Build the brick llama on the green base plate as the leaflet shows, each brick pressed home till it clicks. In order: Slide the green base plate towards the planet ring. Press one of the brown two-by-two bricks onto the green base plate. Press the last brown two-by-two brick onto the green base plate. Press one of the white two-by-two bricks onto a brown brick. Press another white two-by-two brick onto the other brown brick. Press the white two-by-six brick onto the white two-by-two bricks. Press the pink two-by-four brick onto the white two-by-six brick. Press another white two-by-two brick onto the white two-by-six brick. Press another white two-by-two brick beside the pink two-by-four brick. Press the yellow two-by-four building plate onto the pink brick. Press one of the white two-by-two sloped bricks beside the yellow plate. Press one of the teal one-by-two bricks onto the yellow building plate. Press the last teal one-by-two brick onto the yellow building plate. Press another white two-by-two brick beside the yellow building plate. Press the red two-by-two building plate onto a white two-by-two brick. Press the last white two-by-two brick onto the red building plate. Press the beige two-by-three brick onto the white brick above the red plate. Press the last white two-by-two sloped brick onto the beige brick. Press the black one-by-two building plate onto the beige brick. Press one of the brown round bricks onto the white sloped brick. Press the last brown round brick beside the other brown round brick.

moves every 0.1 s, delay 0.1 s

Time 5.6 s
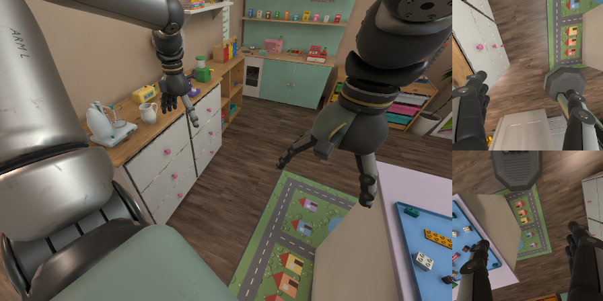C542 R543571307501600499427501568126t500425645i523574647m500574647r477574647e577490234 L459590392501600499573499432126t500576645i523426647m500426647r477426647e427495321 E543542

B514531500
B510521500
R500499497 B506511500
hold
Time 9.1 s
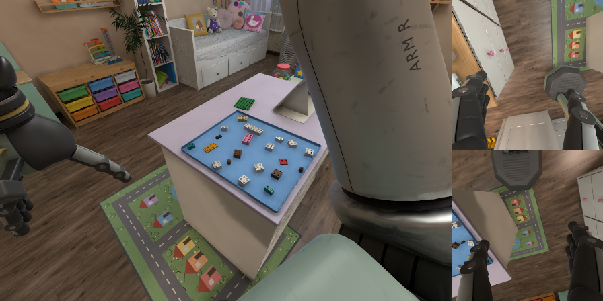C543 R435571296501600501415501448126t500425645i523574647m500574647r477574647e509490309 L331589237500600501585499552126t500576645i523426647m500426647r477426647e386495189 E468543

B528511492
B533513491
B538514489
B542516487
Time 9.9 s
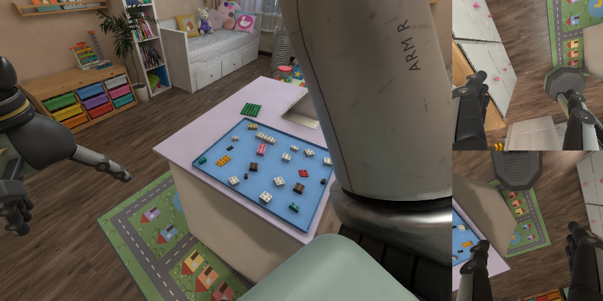C543 R435571296501600500415501448126t500425645i523574647m500574647r477574647e511490308 L331590237501600501585499552126t500576645i523426647m500426647r477426647e387495187 E468543

B558522483
B561522482
B562523482
B562523481
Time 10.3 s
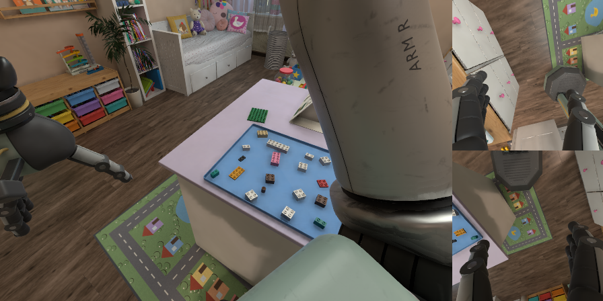C543 R436571295501600500415501448126t500425645i523574647m500574647r477574647e509490311 L331590237501600501585499552126t500576645i523426647m500426647r477426647e384495190 E468543

B562523481
B561522482
B560522483
B557521483
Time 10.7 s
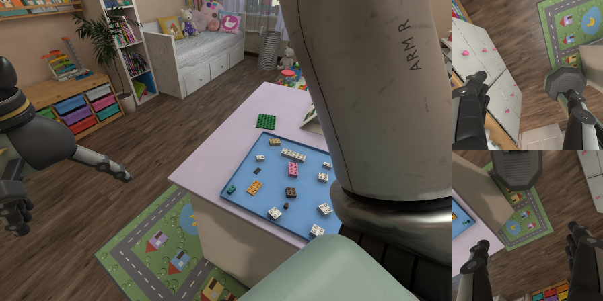C543 R436571295501600500415501448126t500425645i523574647m500574647r477574647e509490310 L331590237501600501585499552126t500576645i523426647m500426647r477426647e385495189 E468543

B555521483
B553520484
B550519485
B546517486
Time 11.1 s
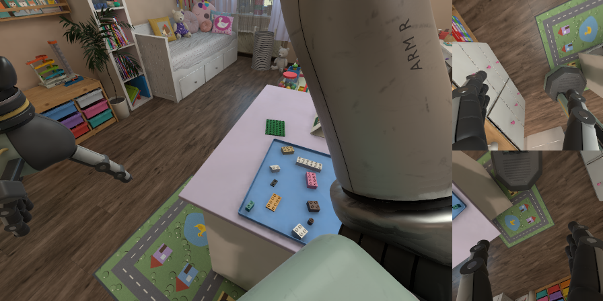C543 R436571295501600500415501448126t500425645i523574647m500574647r477574647e512490308 L332590237501600501585499552126t500576645i523426647m500426647r477426647e388494187 E468543

B541515488
B536513490
B531512491
B526510492
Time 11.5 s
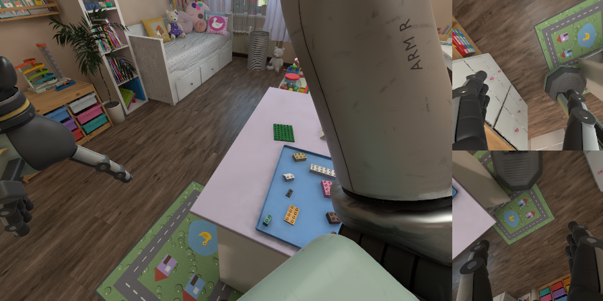C543 R436571295501600500415501448126t500425645i523574647m500574647r477574647e511490309 L332590237501600500585499552126t500576645i523426647m500426647r477426647e387494187 E468543

B520508494
B515506495
B509503497
hold
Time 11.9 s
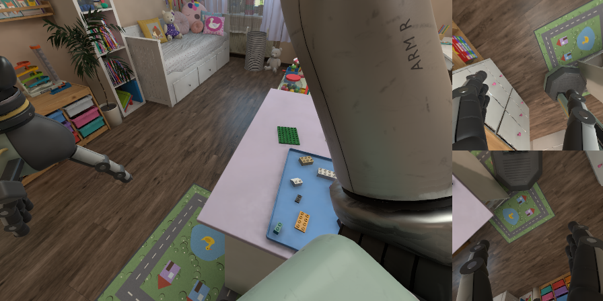C543 R436571295501600500415501448126t500425645i523574647m500574647r477574647e512490307 L332590237501600500585499552126t500576645i523426647m500426647r477426647e388494186 E468543

hold
hold
hold
hold
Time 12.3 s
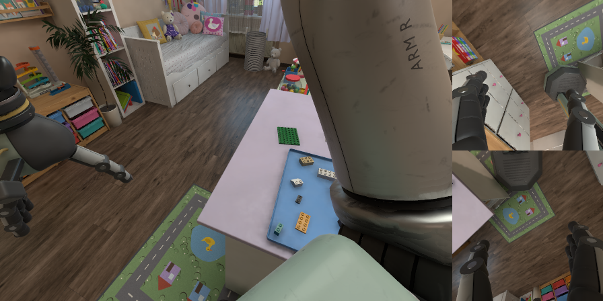C543 R436571295501600500415501448126t500425645i523574647m500574647r477574647e511490308 L331589237501600501585499552126t500576645i523426647m500426647r477426647e387494187 E468543

hold
hold
hold
R502499499
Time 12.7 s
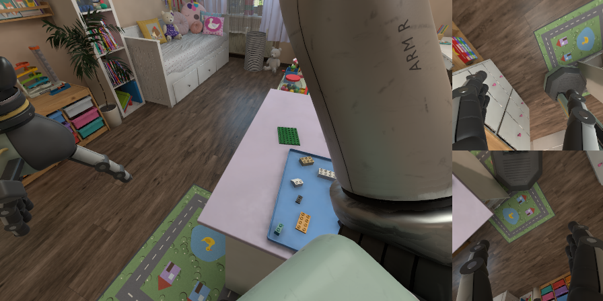C543 R436571295501600500415501448126t500425645i523574647m500574647r477574647e511490308 L331590237501600501585499552126t500576645i523426647m500426647r477426647e388495187 E468543

hold
hold
Ri500506498r500506498
Ri500516492r500516492
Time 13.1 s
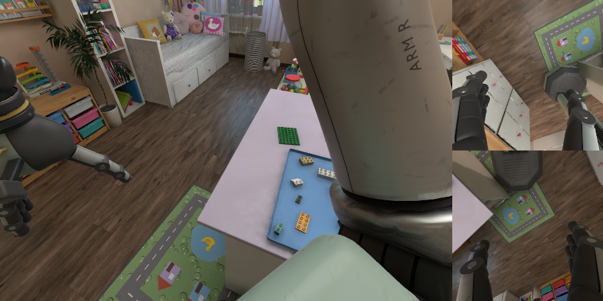C543 R436571295501600500415501448126t500425645i523574647m500574647r477574647e511490308 L331590237501600501585499552126t500576645i523426647m500426647r477426647e388495187 E468543

Ri500516491r500516491
Ri500523485r500523485
Ri500516489r500516489
Ri500511491r500511491
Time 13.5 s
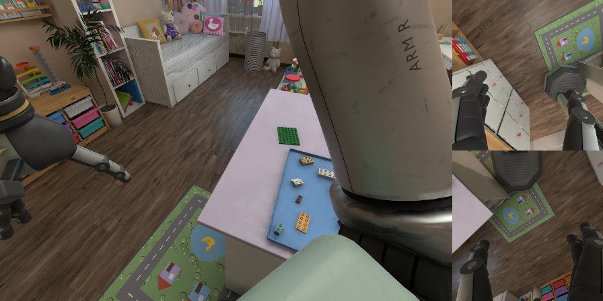C543 R436571295501600500415501448126t500424645i523596635m500574647r477596635e511490308 L331590237501600501585499552126t500576645i523426647m500426647r477426647e388495187 E468543

hold
hold
R509502506500501500500t500502500m500498500
R518506514500502500500t500506500m500495500
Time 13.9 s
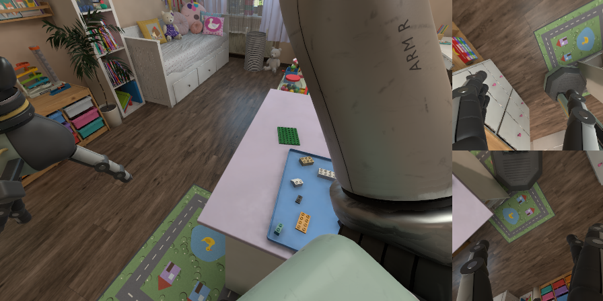C543 R436571295501600500415501448126t500424645i523599633m500574647r477599633e511490308 L331590237501600501585499552126t500576645i523426647m500426647r477426647e388495187 E468543

R528511523500503500500t500509500m500492500
R535515531500504501500t500504500m500496500
R541517535500505501500t500503500m500496500e536508527
R543518537500505500500t500502500m500497500e538508524
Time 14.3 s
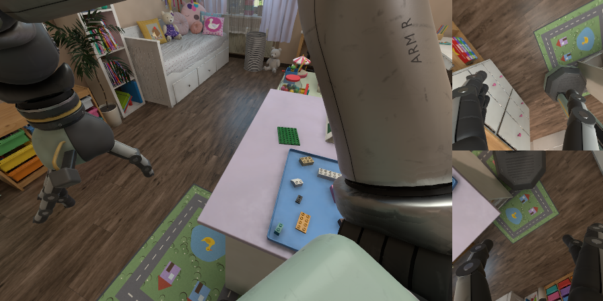C543 R448577307500600500412500452117t500432645i523598633m500566647r477598633e526493320 L331590237501600501585499552126t500576645i523426647m500426647r477426647e388495187 E468543

R544518538500506500500e538511522
R544519538500506500500t500501500m500497500e539513520
R545519538500506500500t500508502i500502498m500486502r500502498
R545519538501507500500t500501499i500505496m500500499r500505496
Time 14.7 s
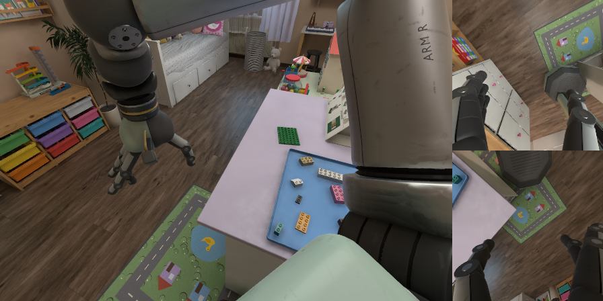C543 R465584321500600500409500459111t500434646i523598633m500563647r477598633e539497328 L331590237501600501585499552126t500576645i523426647m500426647r477426647e387495187 E468543

R544519538501507499500t500505501i500504497m500493501r500504497
R544518539500507499500t500498499m500507499e536515508
R544518538500507500500t500498499i500503497r500503497e536515506
R544518538501507500500m500506499e535517505
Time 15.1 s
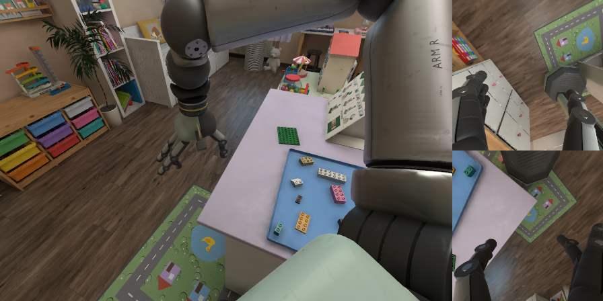C543 R484593338501600499405500469103t500437646i523601631m500557648r477601631e557504333 L331590237501600501585499552126t500576645i523426647m500426647r477426647e387495186 E468543

R544519538501507500500e532519504
R544519538501508500500e530520503
R544518538501508500500e528519502
R544518538500507500500e524518501
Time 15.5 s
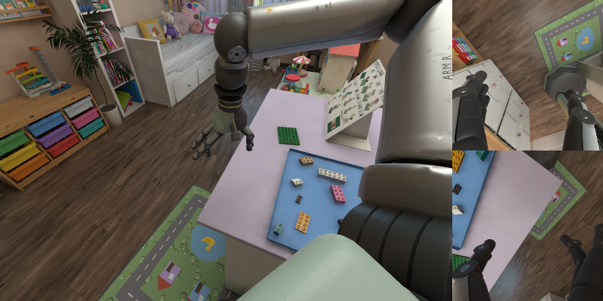C543 R503601355500600500402500480110t500435645i523602629m500563647r477602629e573513335 L331590237501600501585499552126t500576645i523426647m500426647r477426647e387495186 E468543

R544519538500507500500e521518500
R544519537501507499500
R544519538501507499500
R544519538501507500500
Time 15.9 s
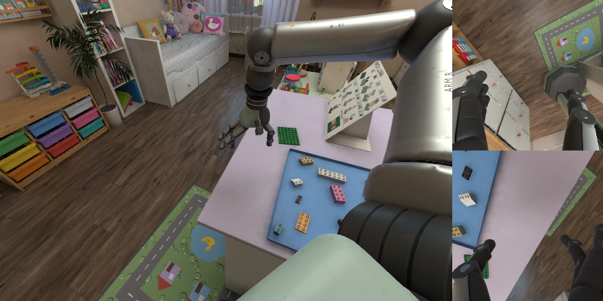C543 R524611374500600499400500492110t500435645i523602629m500563647r477602629e585523335 L331590237501600501585499552126t500576645i523426647m500426647r477426647e387495186 E468543

R544518538501507500500
R543518537501507500500
R543518538501506500500
R543518537501506500500e499520508
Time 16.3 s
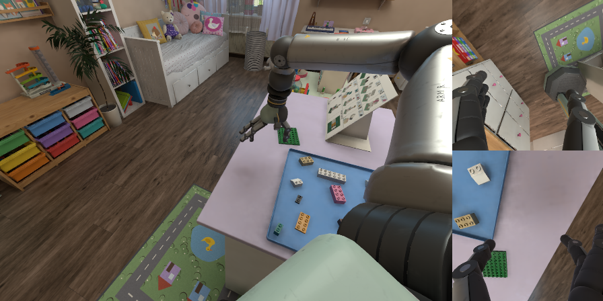C543 R541619389500600499400500501110t500435645i523602629m500563647r477602629e588529335 L331589237501600501585499552126t500576645i523426647m500426647r477426647e387495186 E468543

R542518537501506499500e494520510
R543519537501505499500e488518512
R540517535501505500500e483518514
R535516531501504500500e479519515
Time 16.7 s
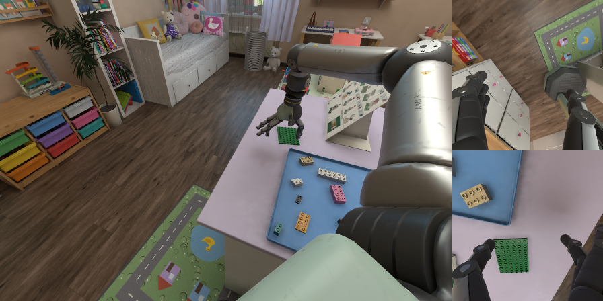C543 R562628407500600499401500511110t500435645i523602629m500563647r477602629e584539341 L331589237501600501585499552126t500576645i523426647m500426647r477426647e387495186 E468543

R525516522e482518512
R515513513
R507507506
hold
